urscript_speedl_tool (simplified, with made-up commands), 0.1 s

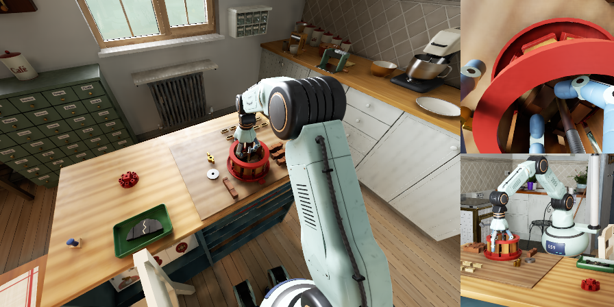R 66 589 558, 1 100 -3, 51 -3 -86, 72, tips 0 -72 147, 26 15 136, -26 15 137. Base. Camera 664, 0 73 68, 100 0 0

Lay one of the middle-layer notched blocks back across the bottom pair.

speedl(in_tool([-0.001, 0.004, -0.159, 0.00, 0.00, 0.00]), a=5)
rq_move(124)
set_thumb([0.000, 0.000, 0.000])
set_index([0.000, 0.000, 0.000])
set_middle([0.000, 0.000, 0.000])
set_base([0.000, 0.000, 0.00])
